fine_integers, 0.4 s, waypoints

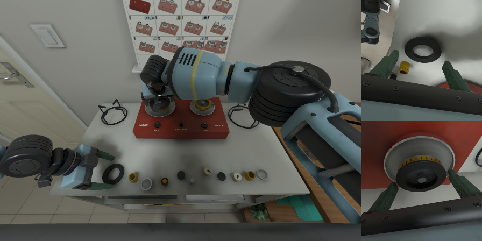R 650 96 114, 43 11 -90, -25 97 0, 104. L 362 253 35, 11 -42 -90, 97 25 0, 90. Base. Head 0 50. Camera 219 0 485, 64 0 -76, 0 -100 0
64993,9617,11364,-3328,26609,757,10401,36245,25305,3528,16847,21795,-3882,9017,0,0,0,-14,8701

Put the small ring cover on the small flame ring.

64995,9603,12549,-3411,26634,769,10401,36246,25284,1970,16838,21798,-3876,9017,-19,-20,2,-15,8676
